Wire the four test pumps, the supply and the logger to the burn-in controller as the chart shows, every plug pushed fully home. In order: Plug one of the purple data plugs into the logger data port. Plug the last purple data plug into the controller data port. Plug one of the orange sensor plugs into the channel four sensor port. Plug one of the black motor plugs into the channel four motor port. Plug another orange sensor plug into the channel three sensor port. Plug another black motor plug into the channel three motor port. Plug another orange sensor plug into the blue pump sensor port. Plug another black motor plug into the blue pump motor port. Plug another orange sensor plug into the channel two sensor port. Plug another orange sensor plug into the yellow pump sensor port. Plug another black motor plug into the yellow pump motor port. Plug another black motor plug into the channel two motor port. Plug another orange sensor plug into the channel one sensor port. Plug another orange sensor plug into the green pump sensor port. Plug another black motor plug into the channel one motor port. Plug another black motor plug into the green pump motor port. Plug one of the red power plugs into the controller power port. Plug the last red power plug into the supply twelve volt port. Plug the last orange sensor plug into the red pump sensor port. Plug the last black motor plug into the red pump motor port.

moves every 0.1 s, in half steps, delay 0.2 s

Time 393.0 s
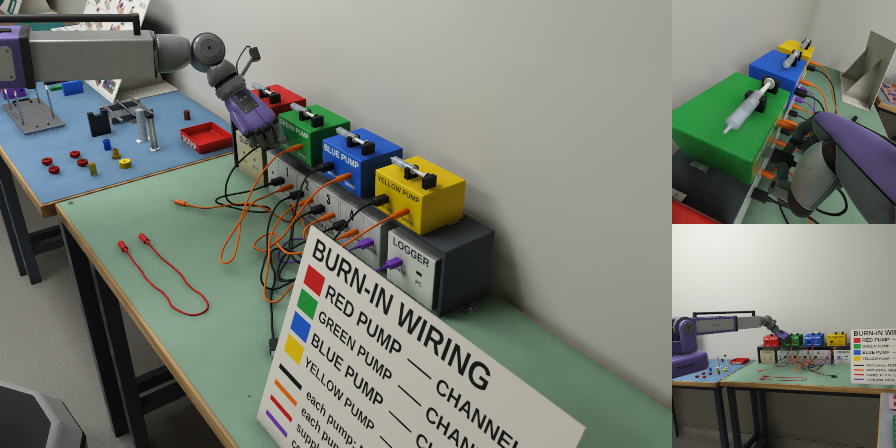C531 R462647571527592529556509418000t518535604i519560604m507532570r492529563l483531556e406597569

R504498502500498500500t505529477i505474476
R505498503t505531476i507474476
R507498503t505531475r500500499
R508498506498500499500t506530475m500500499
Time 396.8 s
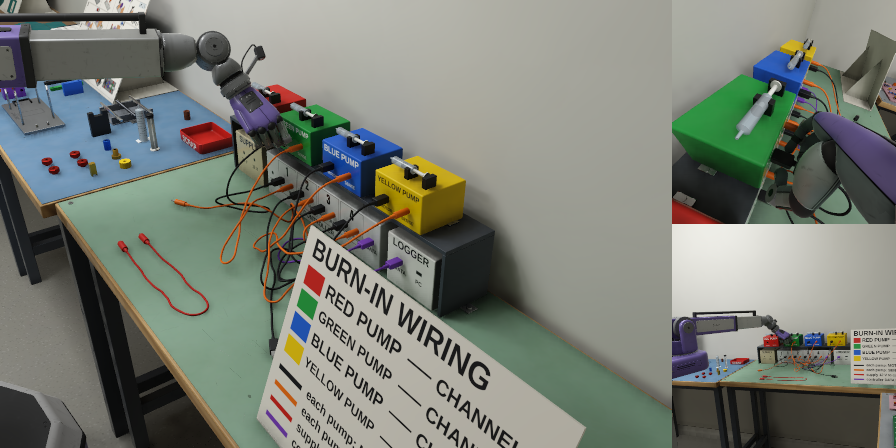C531 R464647572527592529556509417008t517528604i518568605m506536586r491530577l482532569e408597571

R477472483
R459464470500490500500
R442474460503476499500
R436492457503464499500t500501500i500499500
R443506460503460499500
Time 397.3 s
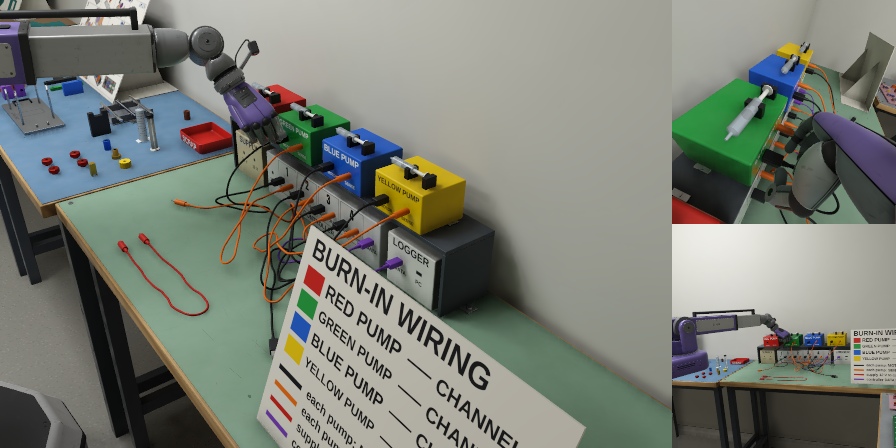C531 R460643570527592529558509419008t518528604i518568605m506536586r491531578l481532570e404594567

R452518467503458499500
R454524470503458499500
R453526469503458499500
R453528469503458499500
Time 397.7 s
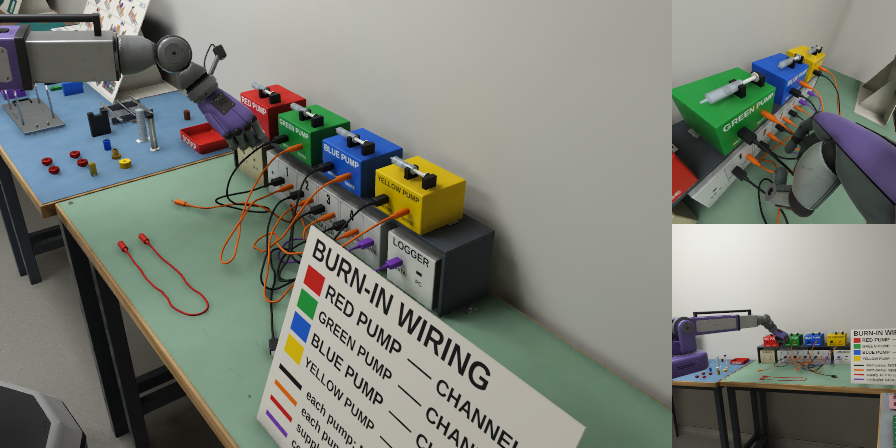C531 R449643563518591537577510437007t518529604i518567606m506536586r491531578l481532571e391594553

R451530468501458498500
R450532466501458498500
R448532465501458498500
R446532464503458499500
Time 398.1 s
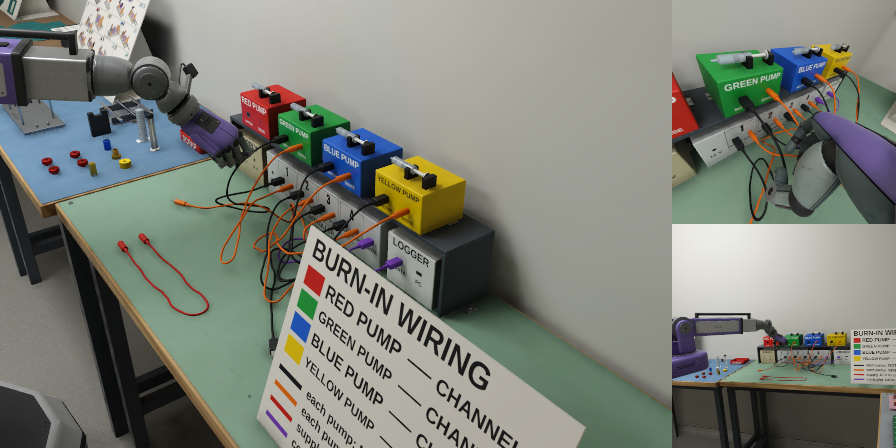C531 R439649557508591542592510461007t518529604i518567606m506536586r491531578l481532571e383599540

R446532464503458497500
R446532464502458496500
R446532464502458496500
R446530464502458496500
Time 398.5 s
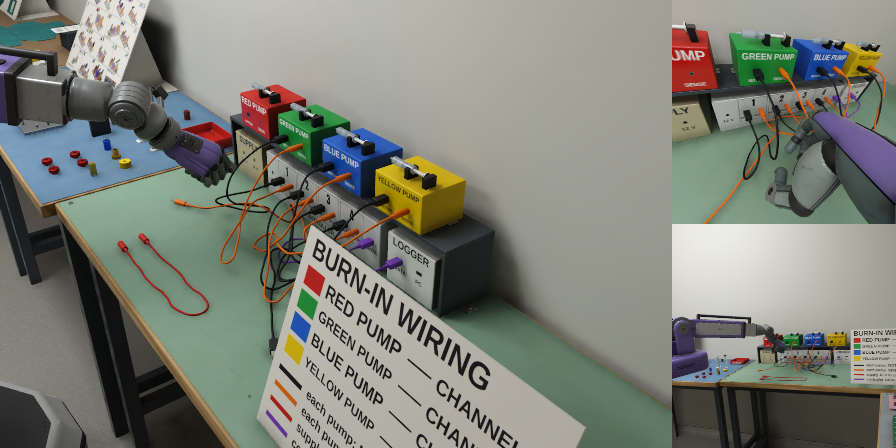C531 R428656551497590544599509489007t518529604i518567606m506536586r491531578l481532571e377605527

R447530462502458496500
R447526462502458496500
R448526465503458497500
R448526465503458497500
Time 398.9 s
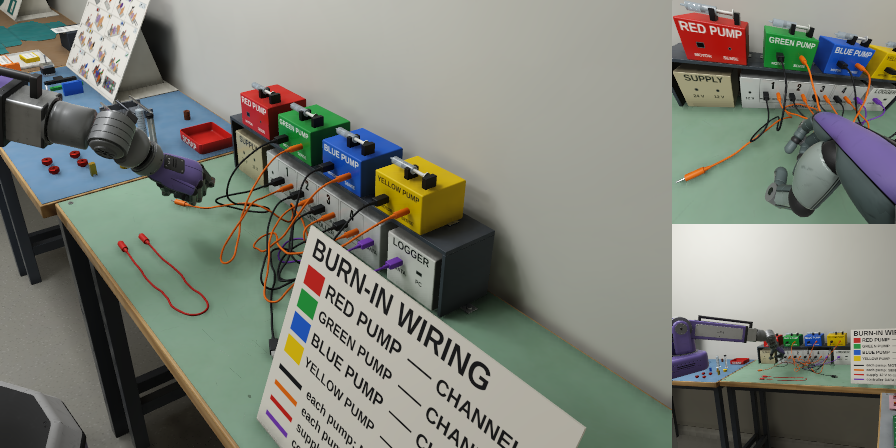C531 R417662543488590543598505517007t518529604i518567606m506536586r491531578l481532571e372611515

R450528466503458497500
R452532467502460496500
R459534470502466496500
R471536478503476499500
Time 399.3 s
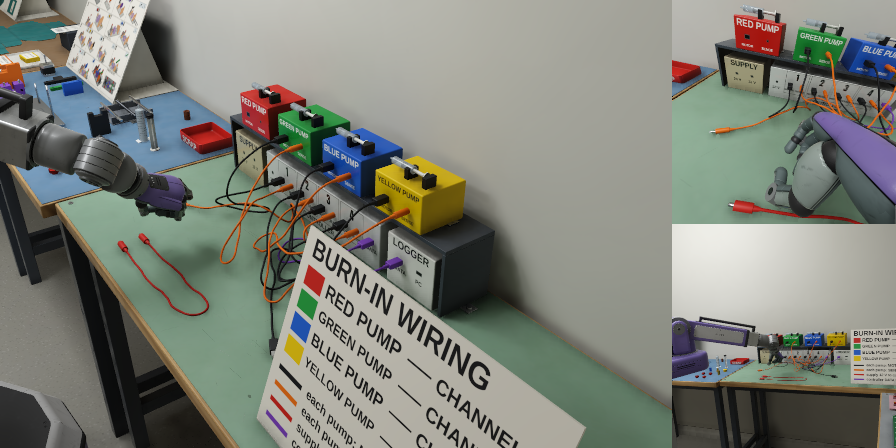C531 R407668536478589540590502544007t518529604i518567606m506536586r491531578l481532571e370617505

R484528488502486501500
R494516495
hold
hold
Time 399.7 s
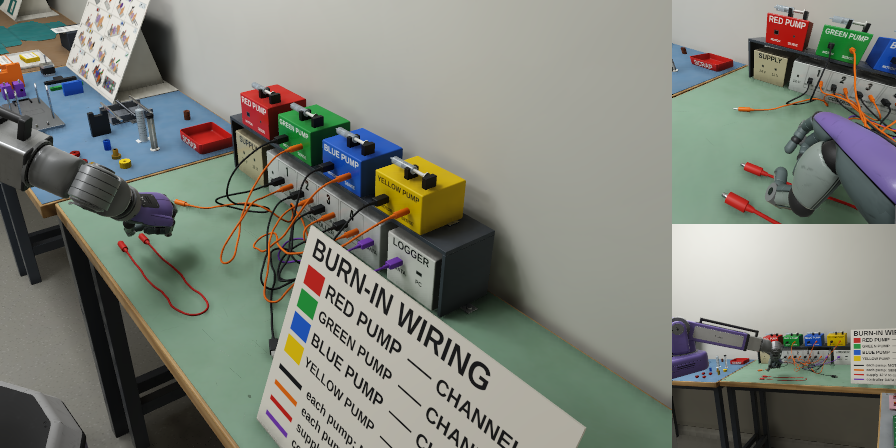C531 R400675532473589537580500560007t518529604i518567606m506536586r491531578l481532571e371624499

hold
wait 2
R499500502
hold
hold
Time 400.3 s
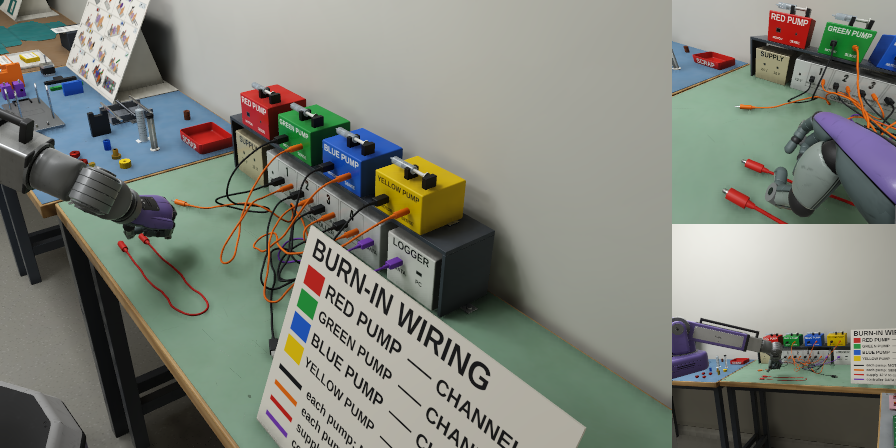C531 R400675532473589537580500560007t518529604i518567606m506536586r491531578l481532571e371624499

hold
R483506499
R463516498498502499500
R443526500498506499500
R434532500
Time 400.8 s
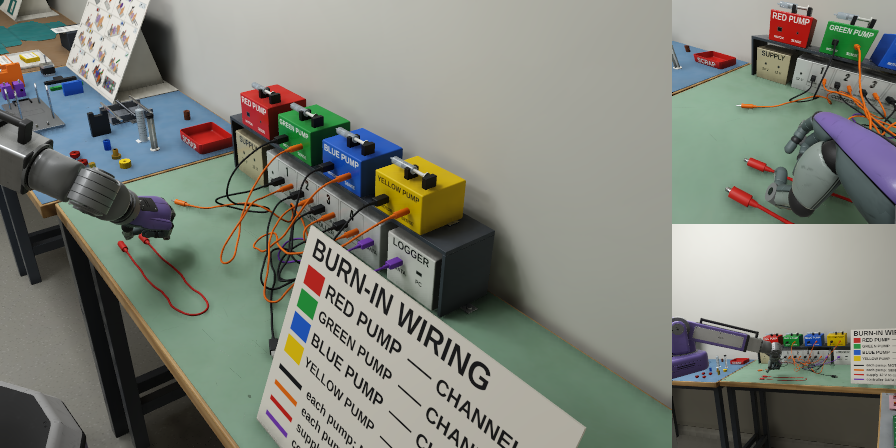C531 R397677532473589537580500559007t518529604i518567606m506536586r491531578l481532571e368625499

R443538500500504500500
R461540499500504500500
R483536499
R494528499
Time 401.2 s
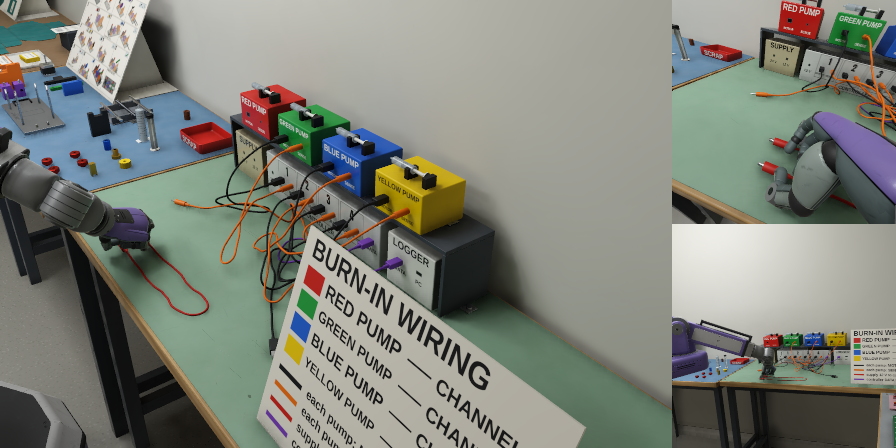C531 R387683532474589537582500557007t518529604i518567606m506536586r491531578l481532571e358628500

R500518500
hold
Rt500503500i500497500
Rt499504501
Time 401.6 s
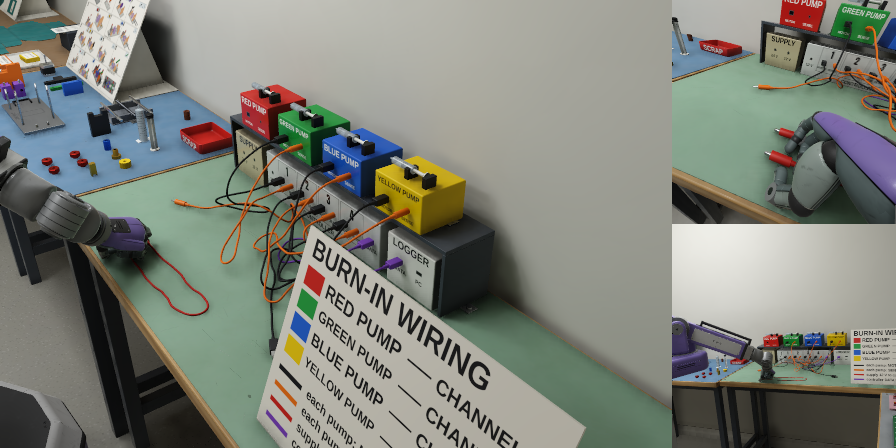C531 R386687532475589538583499556007t518529604i518566604m506536586r491531578l481532571e356633500

hold
Rt499504501i500497501
Ri500497501
Ri500496500
Rt499503500i500496500
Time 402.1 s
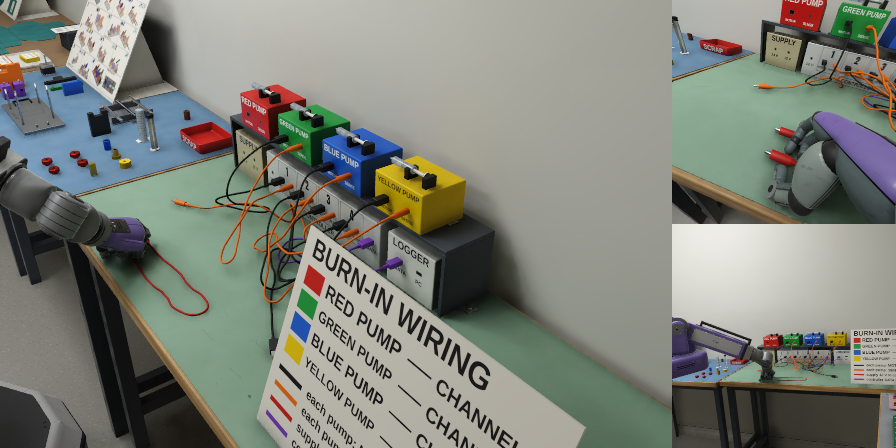C531 R386687532475589537583500556004t519531604i518564604m506536586r491531578l481532571e356633500

Ri500496500
Rt498503501i500496500
Rt498504501i500496500
Rt499501500i500499500
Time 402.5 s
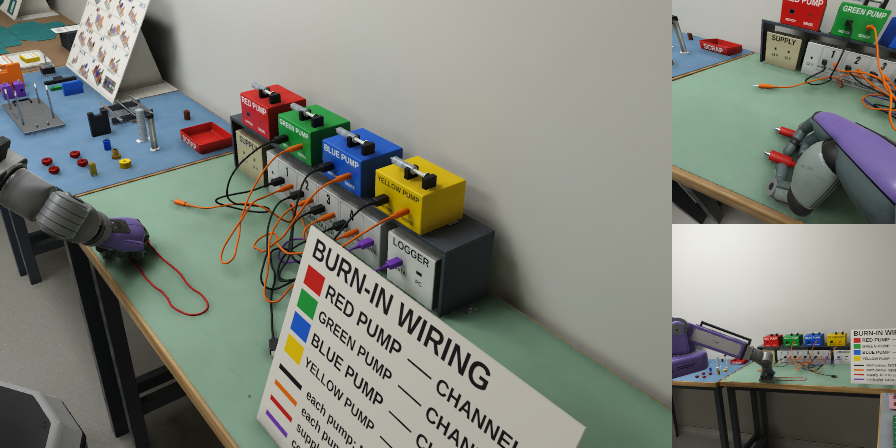C531 R386687532475589537583500556000t519533603i519560603m506536586r491531578l481532571e356633500

Rt499504498i501497498m500500498r500500498l501500498
Rt499507497i501494497m500498496r500499496l502499496
Rt499507497i501493496m500498496r500499496
Rt499508497i502492496m500498496r500499496l502500496
